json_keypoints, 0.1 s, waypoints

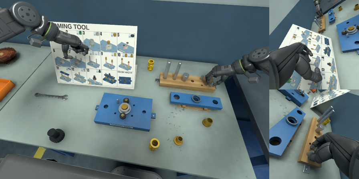R 588 -302 55, 0 0 -100, 25 97 0, 15, tips 13 25 105, 20 53 106, 5 53 105, -9 34 55, -18 33 50. L 517 320 191, 0 0 -100, -53 84 0, 26, tips 13 -13 91, 13 -66 92, 6 -37 63, -9 -34 56, -18 -33 50. Base. Head 9 53. Camera 127 12 546, 59 10 -80, 16 -99 0
{"right": {"points": [588.5, -302.2, 175.4, 583.9, -319.0, 55.3, 592.7, -284.7, 55.4], "thumb": [12.8, 24.9, 104.6], "index": [19.7, 53.4, 105.6], "middle": [5.4, 52.5, 105.4], "ring": [-8.5, 34.1, 55.4], "little": [-18.4, 32.6, 50.1]}, "left": {"points": [517.1, 320.4, 310.8, 504.4, 339.7, 190.8, 528.9, 301.1, 190.8], "thumb": [13.0, -13.2, 90.9], "index": [13.1, -66.1, 91.6], "middle": [5.6, -36.8, 62.6], "ring": [-8.6, -34.1, 55.5], "little": [-18.2, -33.3, 49.6]}, "base": [0.0, 0.0, 0.000], "head": [0.164, 0.930]}

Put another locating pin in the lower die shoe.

{"right": {"points": [587.7, -301.8, 172.5, 585.3, -311.4, 52.5, 590.3, -292.0, 52.5], "thumb": [12.8, 31.0, 104.6], "index": [19.7, 45.4, 105.7], "middle": [5.5, 45.2, 105.2], "ring": [-8.6, 34.2, 55.0], "little": [-18.0, 32.5, 49.4]}, "left": {"points": [516.6, 321.4, 311.1, 504.1, 340.4, 191.0, 528.6, 301.2, 191.2], "thumb": [12.9, -13.2, 90.9], "index": [13.2, -65.4, 91.8], "middle": [5.6, -36.8, 61.8], "ring": [-8.6, -34.2, 54.9], "little": [-17.5, -33.4, 48.8]}, "base": [0.1, -0.1, -0.001], "head": [0.160, 0.929]}
